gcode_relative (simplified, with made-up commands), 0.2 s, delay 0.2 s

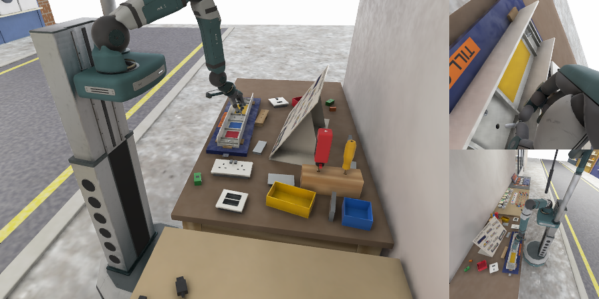R 369 434 53, 39 -7 -92, 10 99 -3, 0, tips 17 35 106, 19 54 108, 6 44 66. Base. Camera 728 -828 688, -28 79 -54, 95 32 -3

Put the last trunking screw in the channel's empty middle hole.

G91 G1 X0.0 Y0.0 Z-3.6 A0.0 B0.0 C0.0 S0.6
